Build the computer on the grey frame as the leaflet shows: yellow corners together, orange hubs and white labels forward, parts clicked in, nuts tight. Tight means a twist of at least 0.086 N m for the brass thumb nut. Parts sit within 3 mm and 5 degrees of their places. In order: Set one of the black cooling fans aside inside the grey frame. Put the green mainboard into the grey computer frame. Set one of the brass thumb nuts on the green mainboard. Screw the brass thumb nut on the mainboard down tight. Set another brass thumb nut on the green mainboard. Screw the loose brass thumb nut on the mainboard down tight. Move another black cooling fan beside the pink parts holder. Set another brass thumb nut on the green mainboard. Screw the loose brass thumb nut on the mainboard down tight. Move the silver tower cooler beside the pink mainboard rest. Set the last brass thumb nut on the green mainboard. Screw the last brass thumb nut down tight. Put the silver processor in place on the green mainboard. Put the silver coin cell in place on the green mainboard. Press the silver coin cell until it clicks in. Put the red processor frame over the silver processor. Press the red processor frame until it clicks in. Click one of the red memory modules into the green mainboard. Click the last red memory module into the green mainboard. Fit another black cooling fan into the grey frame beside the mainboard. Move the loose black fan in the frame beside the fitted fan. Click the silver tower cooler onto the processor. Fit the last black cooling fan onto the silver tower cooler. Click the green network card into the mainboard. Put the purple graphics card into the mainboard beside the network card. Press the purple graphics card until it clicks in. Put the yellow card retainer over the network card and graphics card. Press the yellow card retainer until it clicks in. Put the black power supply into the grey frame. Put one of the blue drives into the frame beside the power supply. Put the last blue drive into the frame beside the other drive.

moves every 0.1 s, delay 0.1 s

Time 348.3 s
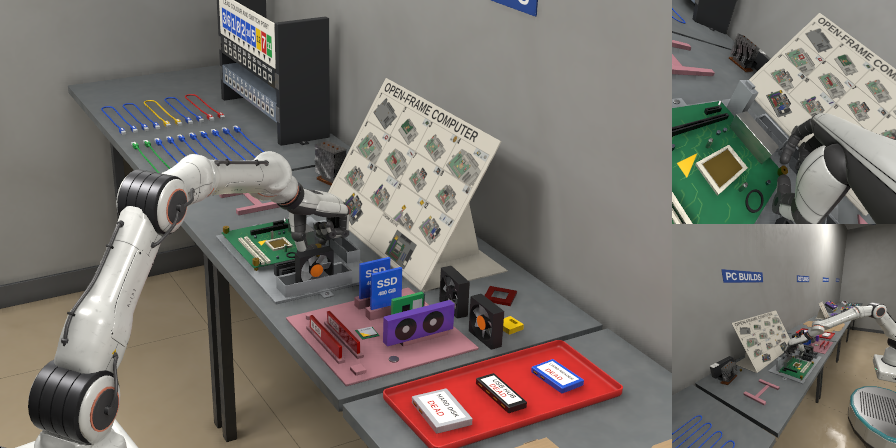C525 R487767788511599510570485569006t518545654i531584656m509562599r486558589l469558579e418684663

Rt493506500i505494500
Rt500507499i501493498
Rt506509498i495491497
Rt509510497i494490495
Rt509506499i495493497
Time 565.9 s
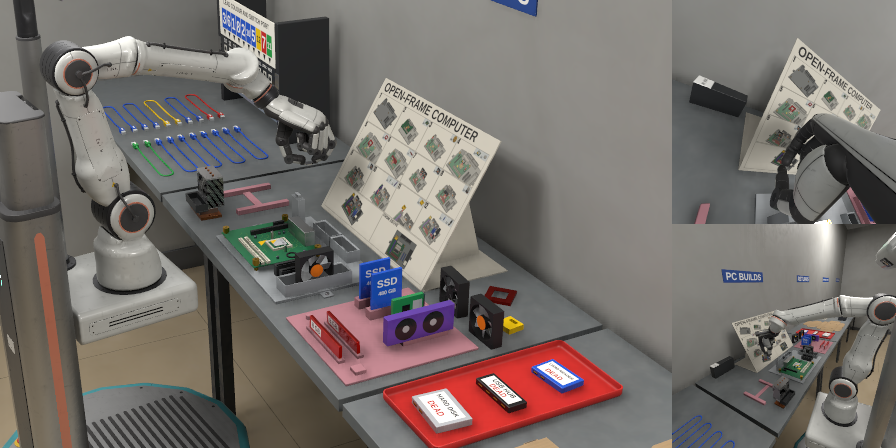C525 R478738847510599499599490500003t525549655i526583657m509564591r486560582l469558574e356660783

R484504528
R490502517501500501500
R496501508
R499500502501500501500
hold
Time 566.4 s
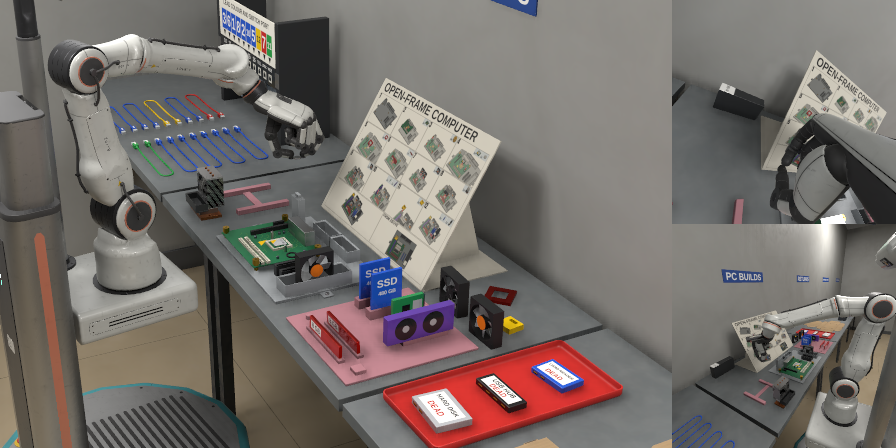C525 R471740859510600500600490499003t525549655i526583657m509564591r486560582l469558574e361659782

hold
hold
hold
R501500498
hold
Rt500505498i500497499
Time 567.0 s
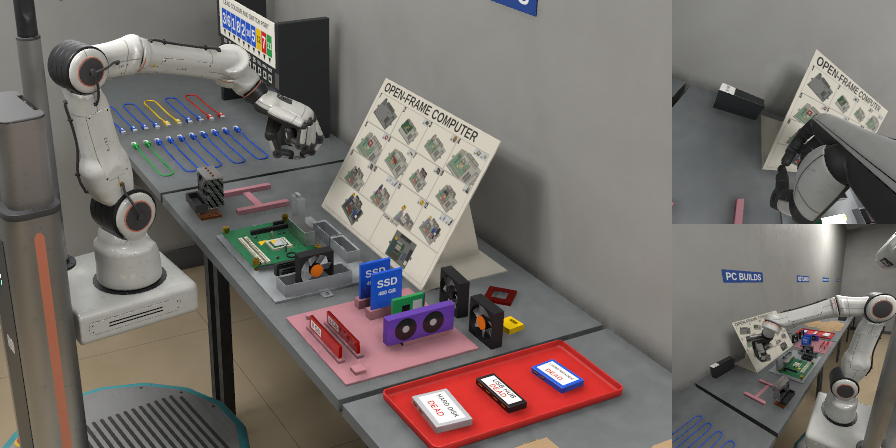C525 R472740858509600500600491499003t525549655i526583657m509564591r486560582l469558574e361659782

hold
hold
B499498500
B498493500
B496485500
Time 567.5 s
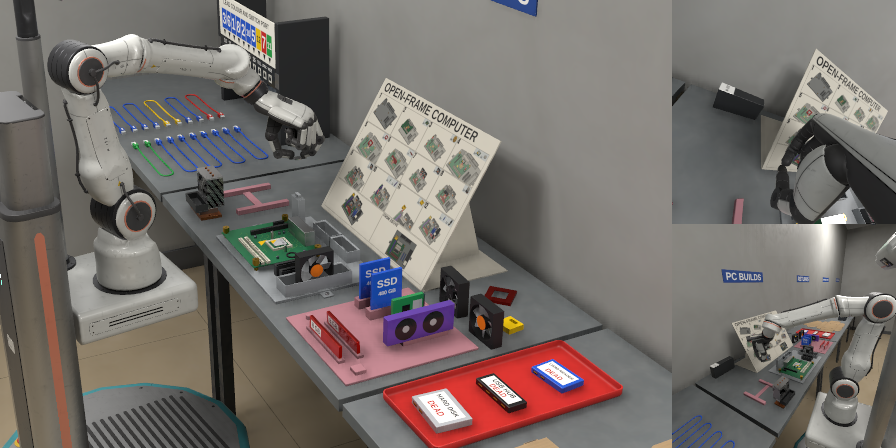C525 R472740858509600500600491499003t524549655i525583657m509564591r486560582l469558574e361659782

B493477500
B491470500
B489462500
B487456500
B485451500
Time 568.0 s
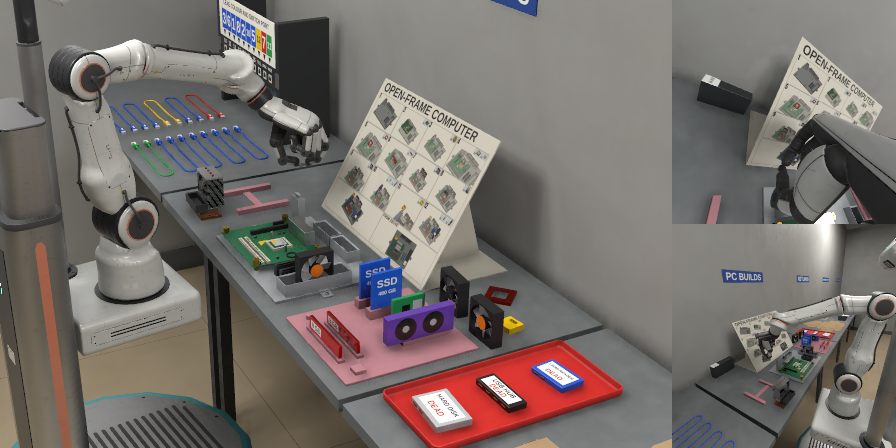C525 R476740845509600500600491499003t524549655i525583657m509564591r486560582l469558574e365659768

B484445500
B483441501
B482439501
B480435500
B480433500
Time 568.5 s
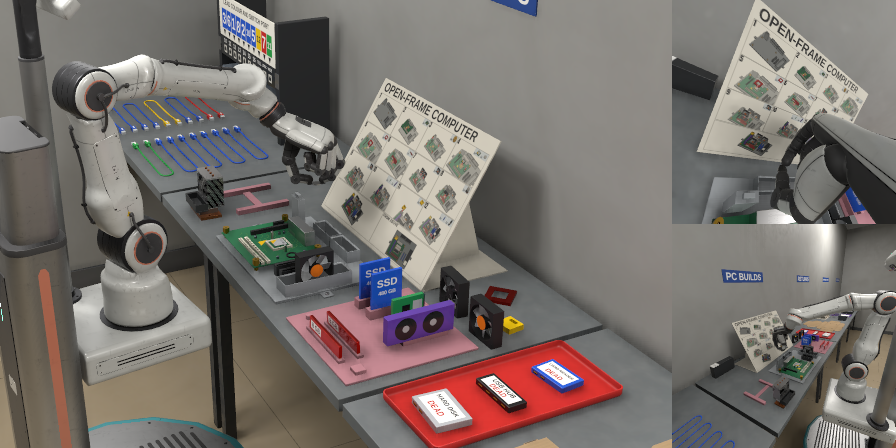C525 R485740815509600500600491499003t524549655i525583657m509564591r486560582l469558574e375659738

B480432500
B480432500
B481434500
B481435500
B482440500
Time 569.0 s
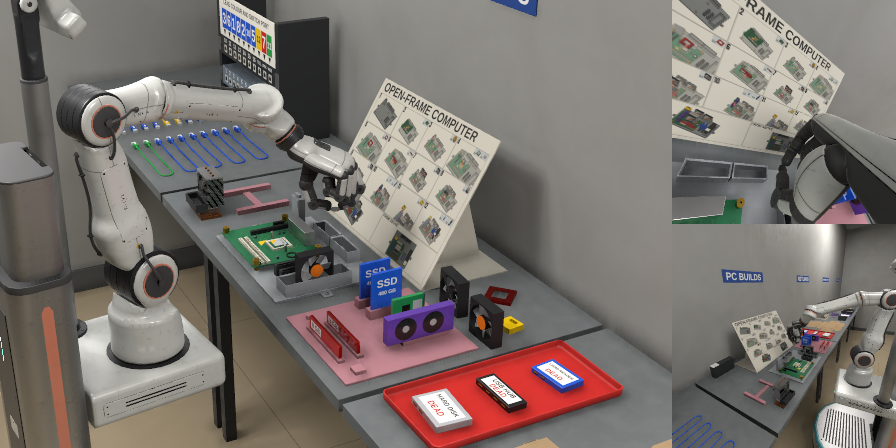C525 R497740778509600500600491499003t524549655i525583657m509564591r486560582l469558574e386659701

B483442501
B484446501
B486453500
B488459500
B489464500
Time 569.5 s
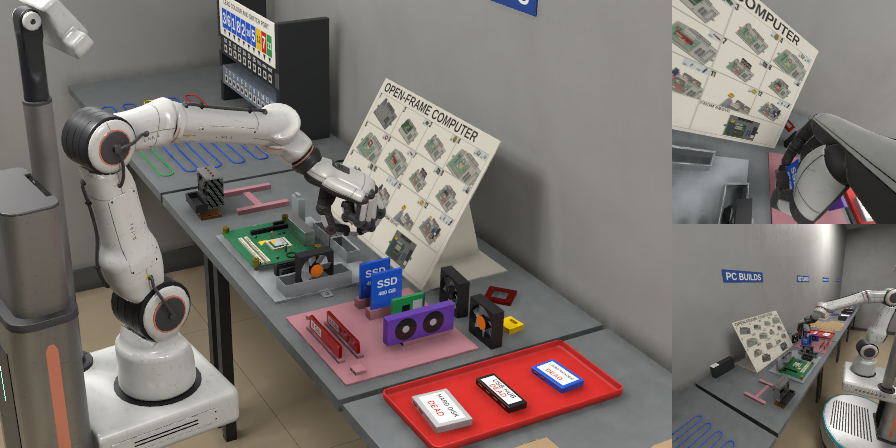C525 R506740747509600501600491499003t524549655i525583657m509564591r486560582l469558574e396659671

B491472500
B494479500
B496487500
B498495500
hold
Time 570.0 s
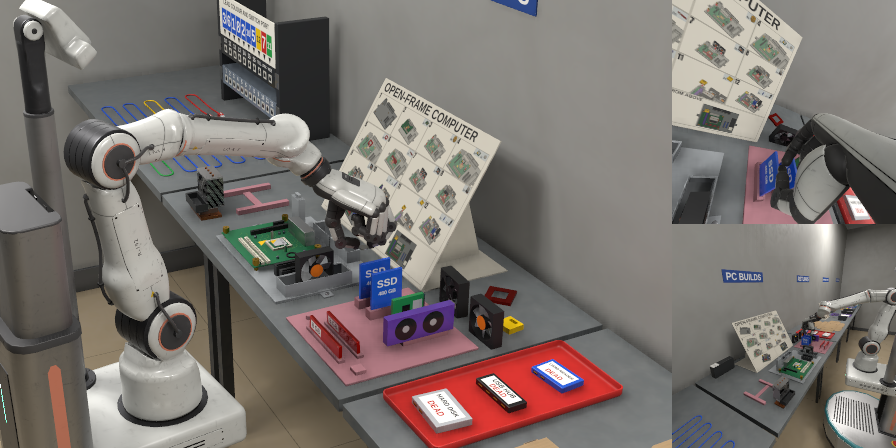C525 R511740733509600501600491499003t524549655i525583657m509564591r486560582l469558574e400659657

hold
hold
hold
R493498509
R484497519
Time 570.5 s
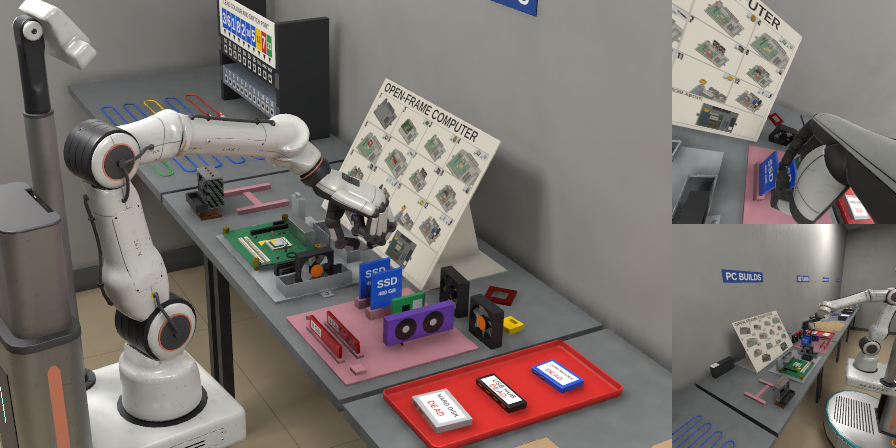C525 R511740733509600500600491499003t524549655i525583657m509564591r486560582l469558574e400659656

R476495531500501500500
R469495540
R465500544500501501500
R464505546500502501500
R465512545
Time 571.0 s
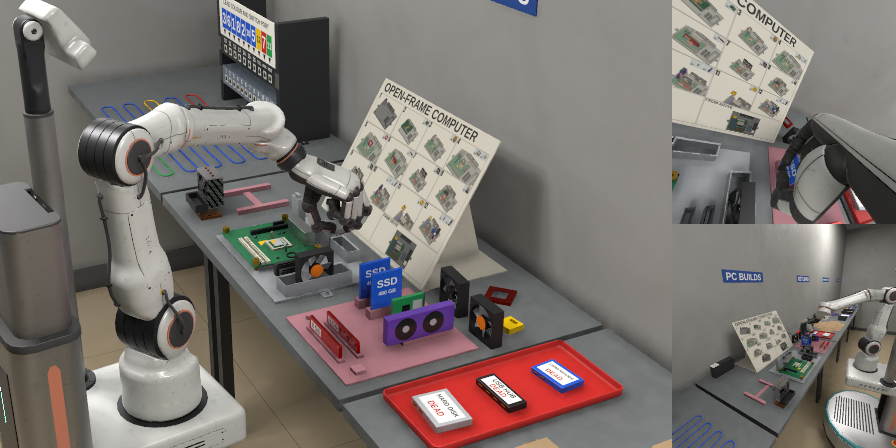C525 R496738751510600500600490498003t524549655i525583657m509564591r486560582l469558574e407658658

R466518543500501502500
R468524541501501502500
R469528539501501501500
R473526534
R478522527
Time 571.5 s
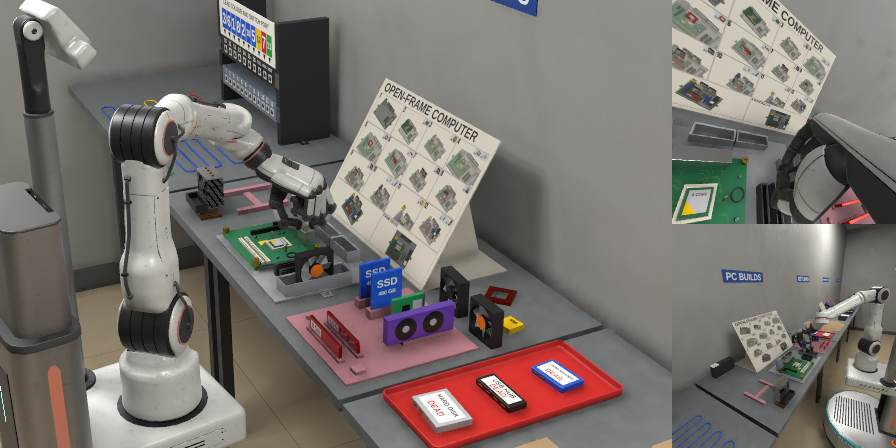C525 R478749774510600499599490494003t524549655i525583657m509564591r486560582l469558574e415657675

R487518516501500502500
R495514507
R499508501501500501500
hold
hold
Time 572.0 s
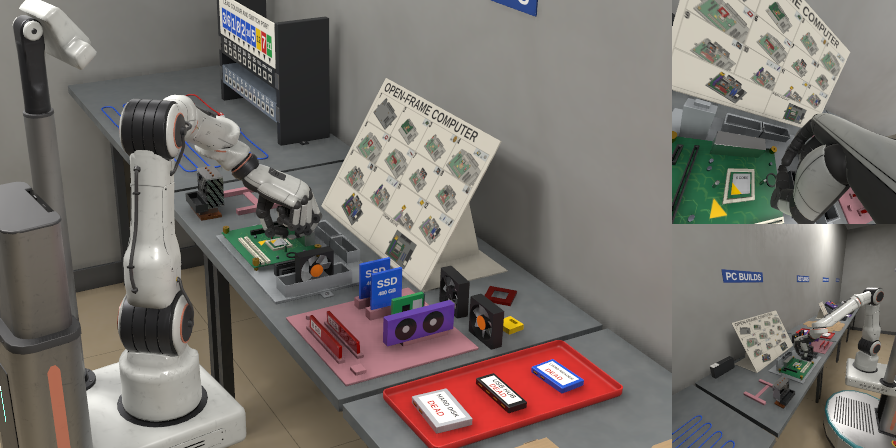C525 R471758783509600500599491494003t524549655i525583657m509564591r486560582l469558574e416658685

hold
R500510498
R501520497501500501500
R501521497
R500515498
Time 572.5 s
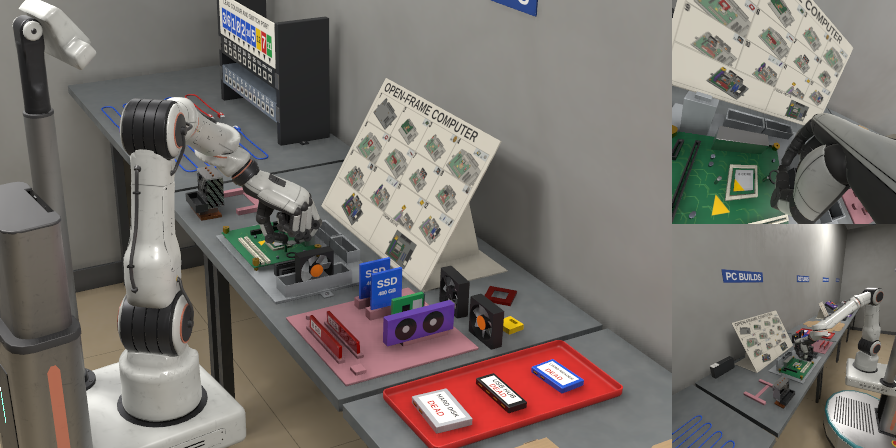C525 R471763782508600500600492494003t524549655i525583657m509564591r486560582l469558574e416659686

R500508499
R500502499
hold
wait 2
R501500499
R501501499
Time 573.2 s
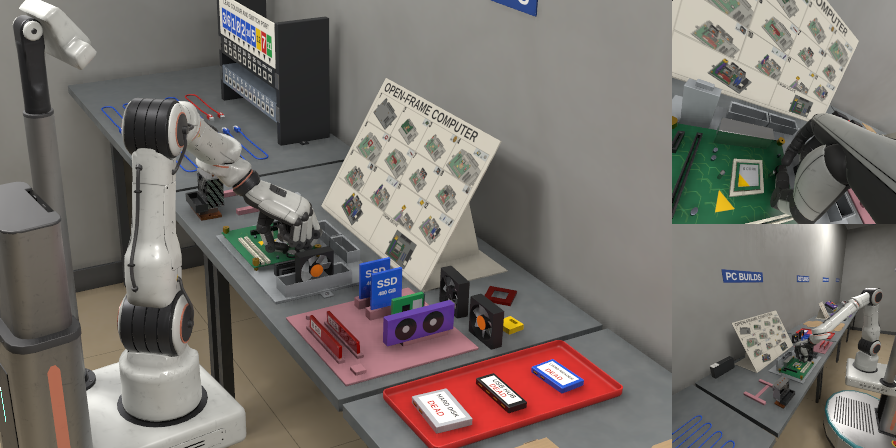C525 R471767782507600501600493494003t524549655i525583657m509564591r486560582l469558574e417659688

R500501499
R500501499
R500501499
R500502499
hold
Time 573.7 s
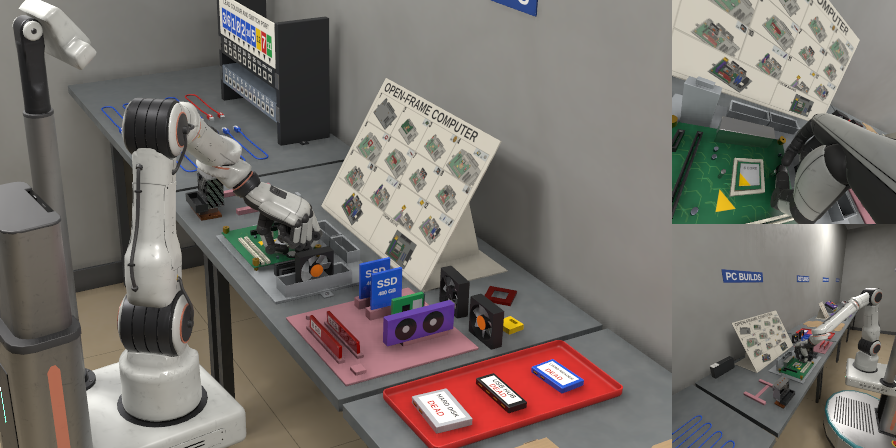C525 R471768782508600501600493494003t524549655i525583657m509564591r486560582l469558574e417659688

R500499499
hold
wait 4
Rt501503499
Rt500501499i500499499
Rt500499500i500501500
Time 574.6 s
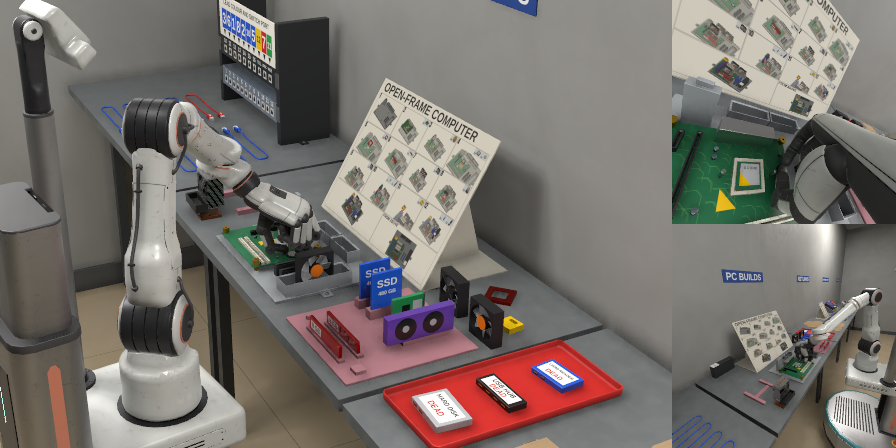C525 R471768782508600501600493494003t524549655i525583657m509564591r486560582l469558574e417659688

hold
Rt500498500i500503500
Rt500496500i499505500m500499506r500499503l500499502
Rm500498510r500500505l501496504
Rm500499510r500499505l501498507
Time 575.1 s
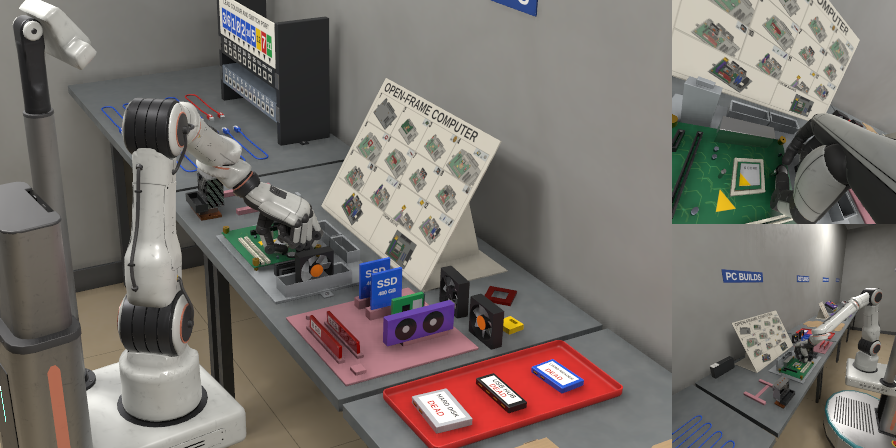C525 R471768782507600501600493494006t524547654i525586657m509563593r486560582l469558574e417659688

Rm500500507
Ri500500499r500500503l501501504
Rm500500503r500500503
Rr500500503l501500503
Rr500500503
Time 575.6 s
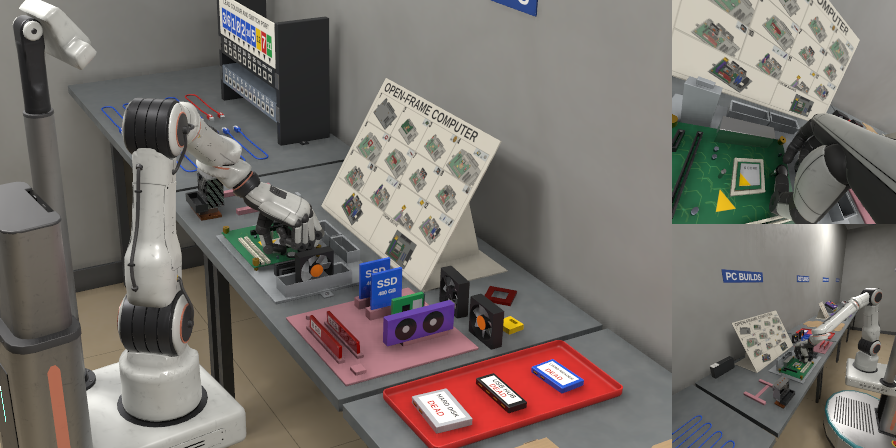C525 R471768782507600501600493494010t524544654i525589657m509562604r486559589l470556582e417659688

Rr500499502
Rr500499502
hold
R501496498r500499502
R501493496t500502500i500498500r500499501
Rt500505500i500495500
R501498498
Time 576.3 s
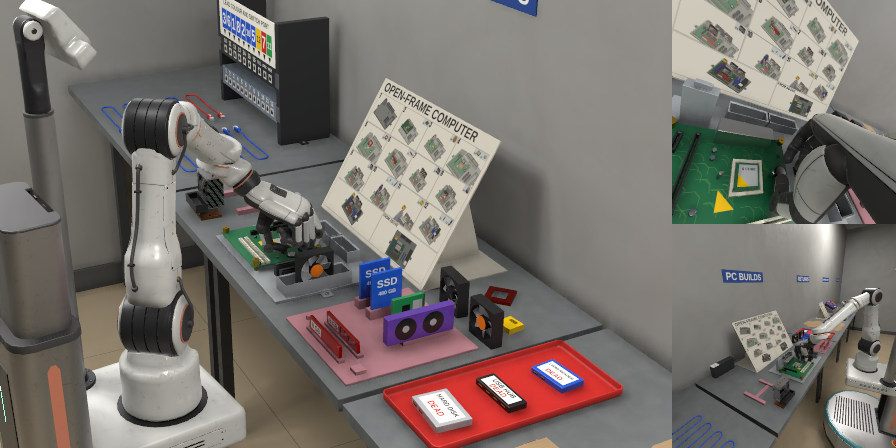C525 R471767782507600501600493494009t524545654i525589656m509562605r486557594l470556584e417659687

Ri500495500
Rt500502500i500495500
R500499499t500502500i500495500
Rt501503500i501495500
Rt501504500i501495500
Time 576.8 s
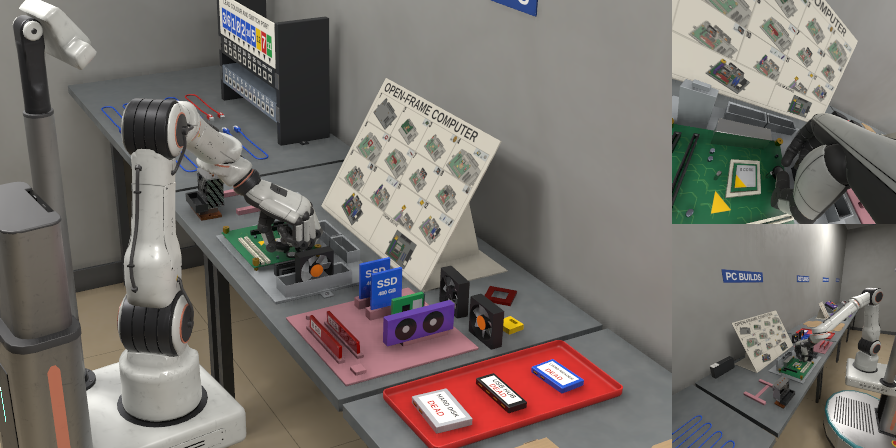C525 R472766781507600501600493494000t524550655i526581657m509562605r486557594l470556584e417659687

Rt500504500i501495500
Rt500504500i500496500
Rt500504500
Rt500504500
Rt500500499
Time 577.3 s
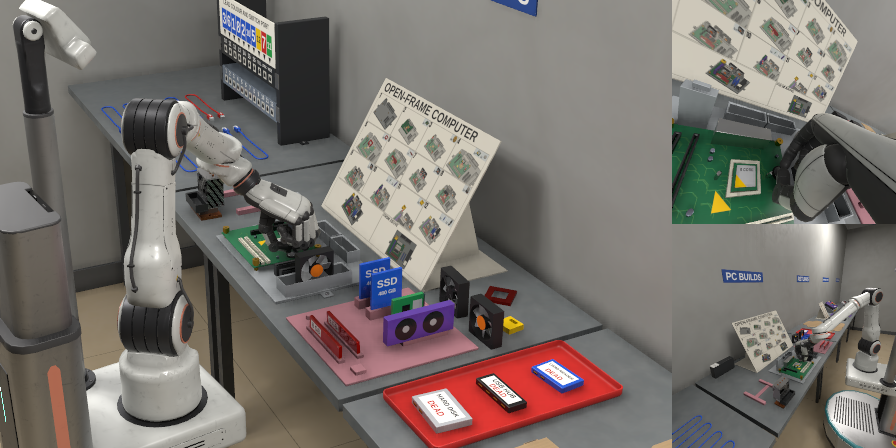C525 R472766781507600501600493494000t525556655i526575657m509562605r486557594l470556584e417659687

Rt500501498i501496498m499500498r500500498l500500499
Rt500502499m500500496r500500496l500500497
Rt501504499i501495498m500500495r500500496l501500496
R500501499t500502500i500498499m500500495r500500496l501501496
R500504499t500502499m500500496r500501496l500501497
R500505499m500500497l500501498
